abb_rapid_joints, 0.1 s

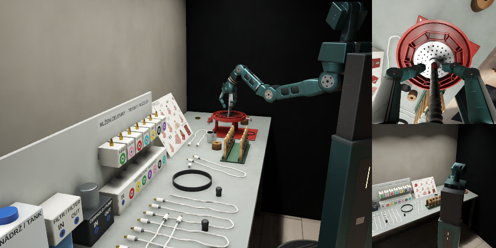R joints -19 65 56 17 -85 156, 665 234 179, 1 -1 -100, -69 -73 0, 41, tips 0 -29 152, 25 14 152, -25 14 152. Torso joints 629. Base. Camera -1046 1123 637, 90 -32 -29, -33 -94 -1
MoveAbsJ [-19.0,65.2,56.5,16.9,-85.0,156.4], vmax, fine, tool0;
g_MoveTo 40.8;
Set_thumb [0.0,-28.9,152.2];
Set_index [25.0,14.4,152.5];
Set_middle [-24.6,14.2,152.2];
Set_torso [629.2];
Set_base [0.0,0.0,0.0];

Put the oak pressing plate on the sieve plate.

MoveAbsJ [-19.0,65.2,56.4,16.9,-85.0,156.4], vmax, fine, tool0;
g_MoveTo 43.1;
Set_thumb [0.0,-29.6,152.1];
Set_index [25.9,15.1,152.4];
Set_middle [-25.5,14.8,152.2];
